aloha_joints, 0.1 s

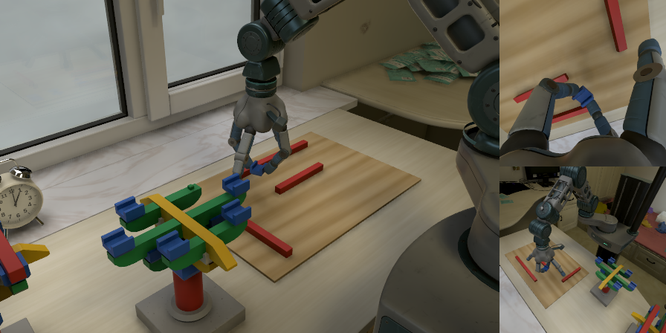R joints 51 -65 39 96 0 45 -8, 574 -30 76, 0 0 -100, 93 37 1, 25, tips 0 -22 157, 116 0 144, 0 22 157, -116 0 144. Torso joints 590. Base. Camera -33 565 568, 63 -59 -51, -68 -73 1
[0.893, -1.128, 0.676, 1.677, -0.005, 0.783, -0.142, 0.16, 0.000, -0.022, 0.157, 0.116, 0.000, 0.144, 0.000, 0.022, 0.157, -0.116, 0.000, 0.144, 0.590, 0.000, 0.000, 0.000]

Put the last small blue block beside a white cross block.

[0.857, -1.173, 0.567, 1.722, -0.012, 0.854, -0.021, 0.06, 0.000, -0.020, 0.156, 0.116, 0.000, 0.144, 0.000, 0.018, 0.156, -0.116, 0.000, 0.144, 0.590, 0.000, 0.000, 0.000]
